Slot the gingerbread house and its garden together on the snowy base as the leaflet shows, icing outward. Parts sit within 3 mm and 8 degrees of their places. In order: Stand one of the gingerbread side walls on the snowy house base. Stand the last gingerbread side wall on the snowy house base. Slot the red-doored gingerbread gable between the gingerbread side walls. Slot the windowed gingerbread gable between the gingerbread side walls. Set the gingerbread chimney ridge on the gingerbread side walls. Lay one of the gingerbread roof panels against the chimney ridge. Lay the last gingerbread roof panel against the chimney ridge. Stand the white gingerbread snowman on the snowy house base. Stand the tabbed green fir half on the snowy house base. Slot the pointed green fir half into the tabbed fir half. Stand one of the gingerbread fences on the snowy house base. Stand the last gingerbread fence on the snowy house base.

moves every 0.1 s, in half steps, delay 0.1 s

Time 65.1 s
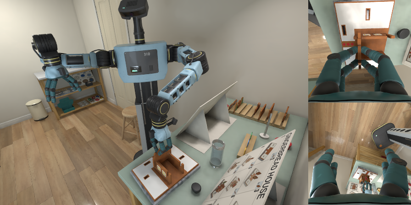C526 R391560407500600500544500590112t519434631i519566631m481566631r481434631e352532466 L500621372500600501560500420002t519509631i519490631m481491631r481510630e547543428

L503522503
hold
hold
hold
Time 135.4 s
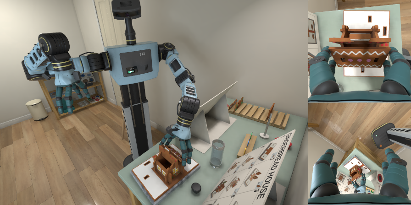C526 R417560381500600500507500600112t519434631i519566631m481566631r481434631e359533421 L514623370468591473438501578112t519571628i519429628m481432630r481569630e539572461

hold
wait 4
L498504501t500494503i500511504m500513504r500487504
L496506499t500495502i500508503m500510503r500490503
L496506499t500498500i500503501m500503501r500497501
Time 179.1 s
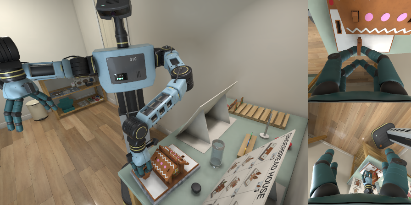C526 R393560358500600500524500597112t519434631i519566631m481566631r481434631e341532407 L479630353498600502562503422003t519508631i519489632m481495631r481507630e527552408

Lt500505500i500495500m500495500r500505500
Lt500508499i500493499m500492500r500507500
Lt500506499i500497499m500492500
Lt500503500
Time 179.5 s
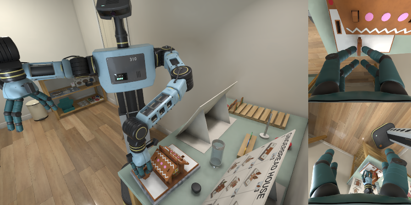C526 R393560358500600500524500597112t519434631i519566631m481566631r481434631e341532407 L479630353498600502562503422015t519515631i519484631m481489631r481513631e527552408

L501496504i500501500r500502500
L501482504
L505464502
L518430504
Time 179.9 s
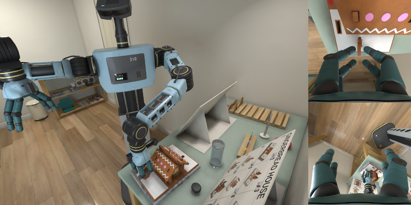C526 R393560358500600500524500597112t519434631i519566631m481566631r481434631e341532407 L479629353498600502562503421017t519516631i519484631m481484631r481515631e528551408

L536402511e546442503
L568392518
L597396527501502502500
L620410534
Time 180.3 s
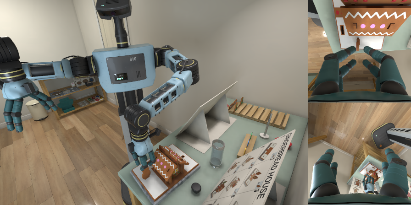C526 R393560358500600500524500597112t519434631i519566631m481566631r481434631e341532408 L486613355498600502562502421016t519516631i519484631m481484631r481515631e540541411

L634426537503500501500
L642442541
L645456544502498499500
L648472547
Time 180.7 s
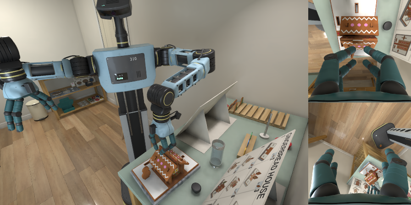C526 R393560358500600500524500597112t519434631i519566631m481566631r481434631e341532408 L508601361497600501562503421016t519516631i519484631m481484631r481515631e558536422

L652486550502496499500
L654496551501496497500
L654502551501496497500
L653506550501496497500
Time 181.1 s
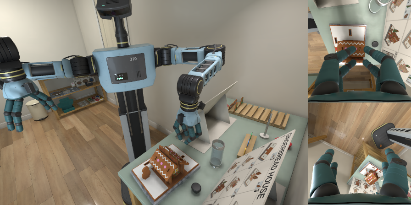C526 R393560358500600500524500597112t519434631i519566631m481566631r481434631e341532408 L533599369497600501563503423016t519516631i519484631m481484631r481515631e572535437

L652506550501496497500
L652506550501496497500e537500580
L652504550
L651502548499496498500
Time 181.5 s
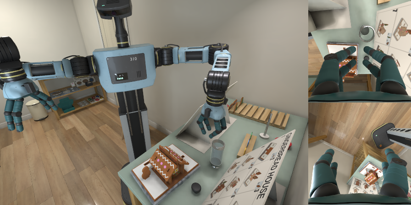C526 R393560358500600500524500597112t519434631i519566631m481566631r481434631e341532408 L558600377498600501565502424016t519516631i519484631m481484631r481515631e579536452

L651500548
L651500548
L652500550499498496500
L650500551
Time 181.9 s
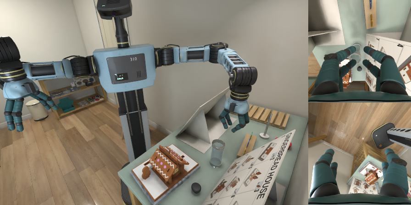C526 R393560358500600500524500597112t519434631i519566631m481566631r481434631e341532407 L583600384498600501566502425016t519516631i519484631m481484631r481515631e582537461

L648498552499498496500
L639498550501496496500
L625498547501494496500
L594498537
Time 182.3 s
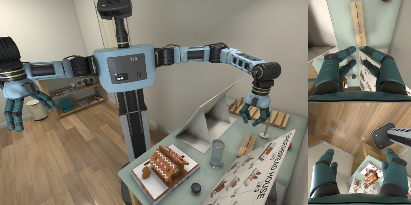C526 R393560358500600500524500597112t519434631i519566631m481566631r481434631e341532407 L608600393499600500567501426016t519516631i519484631m481484631r481515631e582538465

L560498525
L530498513
hold
hold
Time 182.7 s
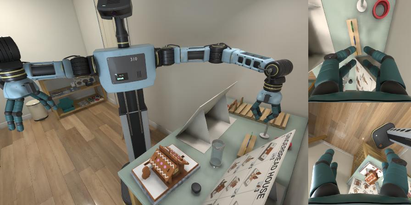C526 R393560358500600500524500597112t519434631i519566631m481566631r481434631e341532407 L618600397500600500568501427016t519516631i519484631m481484631r481515631e582538464

hold
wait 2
Le499494496
L496498501
hold
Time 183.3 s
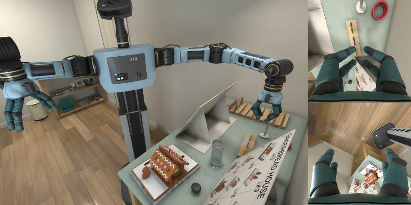C526 R393560358500600500524500597112t519434631i519566631m481566631r481434631e341532408 L618600397500600500568500427016t519516631i519484631m481484631r481515631e582538464

L496500501
hold
hold
B496501500
B485506500
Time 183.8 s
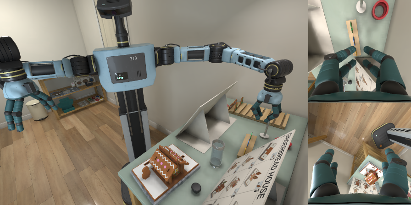C526 R393560358500600500524500597112t519434631i519566631m481566631r481434631e341532408 L618600396500600500568500427016t519516631i519484631m481484631r481515631e582538465

B471512500
B459516499
B452519499
B451519500
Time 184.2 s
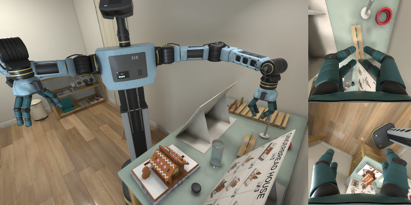C526 R394560372500600500524500597112t519434631i519566631m481566631r481434631e342532426 L619600411500600501568500427016t519516631i519484631m481484631r481515631e584537483

B458517500
B469512500
B484506500
hold
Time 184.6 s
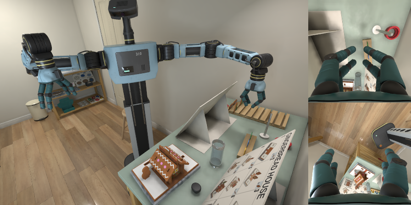C526 R396559392500600499524501597112t519434631i519566631m481566631r481434631e344532440 L621600430500600500568500427016t519516631i519484631m481484631r481515631e585538496

hold
hold
hold
L500496511
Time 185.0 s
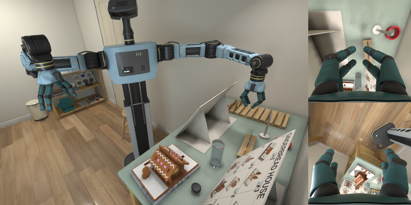C526 R396561389500600501524499597112t519434631i519566631m481566631r481434631e344532440 L620600427500600501568500427016t519516631i519484631m481484631r481515631e585538496

hold
hold
hold
hold
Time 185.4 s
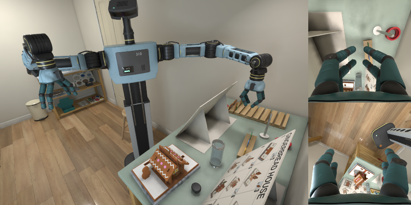C526 R396560391500600500524500597112t519434631i519566631m481566631r481434631e344532440 L621600429500600500568500427016t519516631i519484631m481484631r481515631e585538496

hold
hold
L507498514
L518500527500498500500
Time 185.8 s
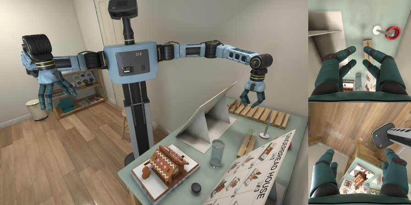C526 R396560390500600500524500597112t519434631i519566631m481566631r481434631e344532440 L621600429500600500568500427016t519516631i519484631m481484631r481515631e585538497

L541504556
L561508582500498500500
L577510604
L584512617
